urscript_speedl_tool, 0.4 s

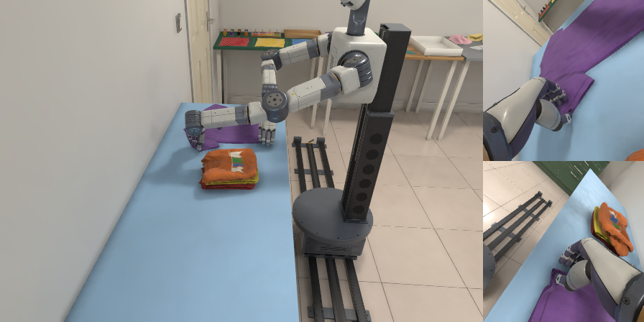R 139 800 1393, 1 100 7, -8 7 -99, 23, tips 15 28 124, 21 65 125, 4 66 125, -13 67 121, -27 68 110. L -182 800 1334, -7 99 7, 1 7 -100, 24, tips 15 -28 124, 21 -68 125, 4 -66 125, -12 -67 121, -28 -68 109. Base. Camera 816, 0 55 84, 100 -1 0

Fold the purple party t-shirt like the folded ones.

speedl(in_tool([0.000, 0.011, 0.001, -0.03, 0.00, 0.00]), a=5) # right
rq_move(167) # right
set_thumb([0.000, -0.009, 0.000]) # right
set_index([0.000, 0.009, 0.000]) # right
set_middle([0.000, 0.009, 0.000]) # right
set_ring([0.000, 0.008, 0.000]) # right
set_little([0.000, 0.009, 0.000]) # right
speedl(in_tool([0.000, 0.011, -0.001, -0.03, 0.00, 0.00]), a=5) # left
rq_move(142) # left
set_thumb([0.001, 0.018, -0.002]) # left
set_index([0.000, -0.003, 0.000]) # left
set_middle([0.000, -0.008, 0.000]) # left
set_ring([0.000, -0.008, 0.000]) # left
set_little([0.000, -0.010, 0.000]) # left
set_base([0.000, 0.000, 0.000])
